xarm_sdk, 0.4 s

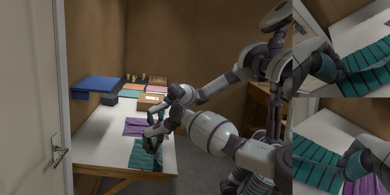R 606 -28 947, -3 12 -99, 100 -1 -3, 0, tips 20 49 153, 29 62 155, 7 61 155. L 610 218 948, -3 -12 -99, -100 0 3, 0, tips 19 -50 153, 30 -63 155, 5 -62 153. Base. Camera 620 1102 1509, 4 -95 -32, -100 -7 7
right.set_servo_cartesian([606.2, -27.8, 947.2, -178.2, -7.0, 89.4])
right.set_gripper_position(0)
right.move_thumb(19.6, 49.5, 153.1)
right.move_index(28.8, 62.2, 154.7)
right.move_middle(6.9, 61.2, 154.9)
left.set_servo_cartesian([609.6, 217.8, 947.5, 178.4, -6.7, -89.9])
left.set_gripper_position(0)
left.move_thumb(18.6, -49.6, 153.1)
left.move_index(30.2, -62.8, 155.0)
left.move_middle(5.1, -61.6, 153.3)
base.move(0.0, 0.0, 0.0)

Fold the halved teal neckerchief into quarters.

right.set_servo_cartesian([640.1, -27.9, 931.6, -166.8, -6.8, 88.1])
right.move_thumb(25.0, 79.5, 140.0)
right.move_index(28.7, 40.3, 145.1)
right.move_middle(7.1, 51.4, 149.3)
left.set_servo_cartesian([643.0, 217.1, 931.9, 167.2, -6.6, -88.6])
left.set_gripper_position(2)
left.move_thumb(24.8, -79.6, 140.7)
left.move_index(28.3, -40.4, 145.2)
left.move_middle(6.2, -54.7, 149.3)
base.move(0.0, -0.1, 0.0)
